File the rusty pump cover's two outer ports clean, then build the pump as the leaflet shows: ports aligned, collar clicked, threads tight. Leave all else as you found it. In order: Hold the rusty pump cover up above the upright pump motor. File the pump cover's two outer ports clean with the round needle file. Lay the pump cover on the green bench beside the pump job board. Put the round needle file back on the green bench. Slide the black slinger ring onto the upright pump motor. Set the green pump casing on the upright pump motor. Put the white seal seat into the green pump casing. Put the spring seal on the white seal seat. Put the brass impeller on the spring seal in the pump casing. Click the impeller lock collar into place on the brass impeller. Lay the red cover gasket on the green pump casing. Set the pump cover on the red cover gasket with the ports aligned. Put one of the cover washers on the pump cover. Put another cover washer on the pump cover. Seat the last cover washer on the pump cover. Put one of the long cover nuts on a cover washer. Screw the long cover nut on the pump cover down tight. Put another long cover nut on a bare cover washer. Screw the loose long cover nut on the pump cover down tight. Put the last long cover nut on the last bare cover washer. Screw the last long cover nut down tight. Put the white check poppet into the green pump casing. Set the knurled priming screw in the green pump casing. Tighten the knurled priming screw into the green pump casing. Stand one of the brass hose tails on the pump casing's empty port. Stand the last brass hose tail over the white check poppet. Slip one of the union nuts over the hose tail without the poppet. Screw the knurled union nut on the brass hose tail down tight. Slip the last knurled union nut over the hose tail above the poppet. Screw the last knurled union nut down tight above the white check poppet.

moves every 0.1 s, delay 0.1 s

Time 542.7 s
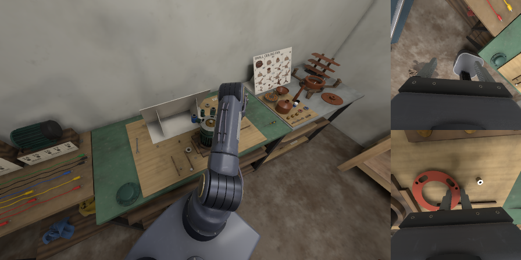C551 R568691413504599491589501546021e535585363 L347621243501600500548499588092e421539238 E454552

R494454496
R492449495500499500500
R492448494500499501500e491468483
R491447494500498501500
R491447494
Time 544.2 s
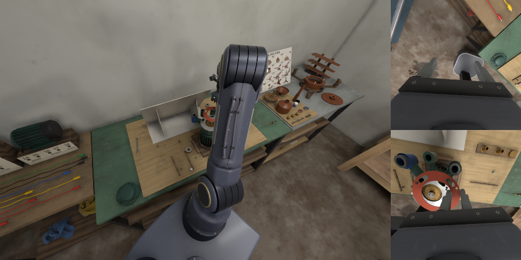C551 R532640396501600499577500564021e527542329 L347620243501600500548499588092e422539238 E454552

R487499492
hold
hold
hold
R504503494501500500500
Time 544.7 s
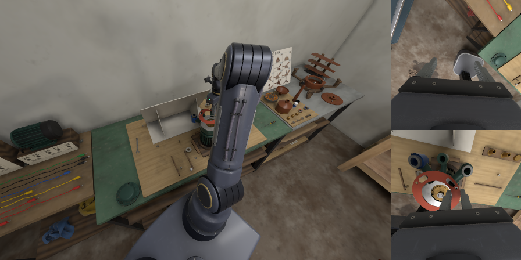C551 R529640394501600499576500565021e527541327 L347620243501600500548499588092e422539238 E454552

R508507489
R508508489501501500500
R505507493
R503506497
R501505498
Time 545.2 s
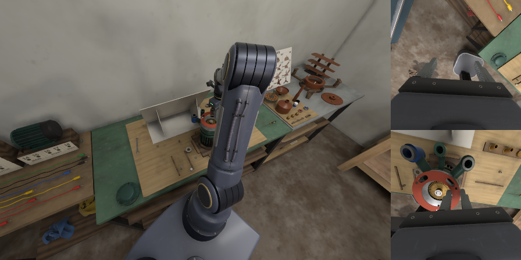C551 R532644391501600500576499564021e528540326 L347620243501600500548499588092e422539238 E454552

hold
R500500499
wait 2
R501504499
R501508499
R501509499
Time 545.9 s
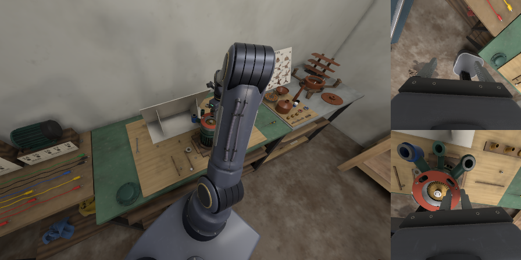C551 R532646391501600500576499564021e528541327 L347620243501600500548499588092e422539238 E454552

R501506499
hold
hold
R501500499500500499510
R501500499500500499509
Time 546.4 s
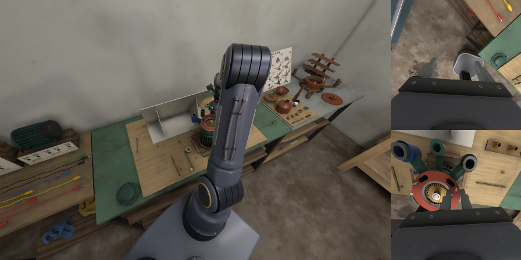C551 R532648391501600500576499564021e527542328 L347620243501600500548499588092e422539238 E454552

hold
hold
R500498499
R500488499
R498477497501500500540
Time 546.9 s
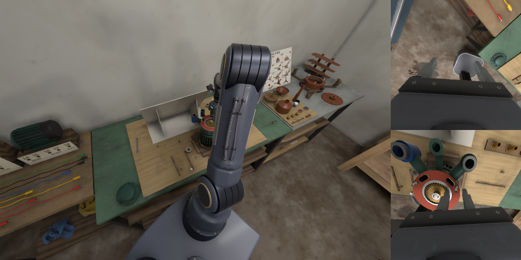C551 R532647390501600500577499564030e528541327 L347620243501600500548499588092e422539238 E454552

R487476489501498500540
R474482479500497500540
R463490472499496500540
R458497468500495500540
R457500467500494500537
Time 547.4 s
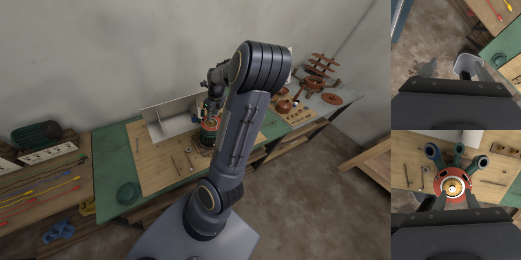C551 R519639382502600501573498568060e532536316 L347620243501600500548499588092e422539238 E454552

R457500467500494501500
R456502466499495501500
R456506466499495500500
R457511467500495500500
R458514468500495501500
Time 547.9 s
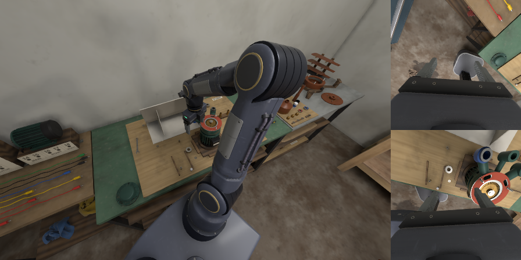C551 R496641364502600501566498575090e532535313 L347620243501600500548499588092e422539238 E454552

R460517469499495501500
R459519469499494500500
R459520469500495500500
R459520468500495501500e464503507
R460519469500495501500
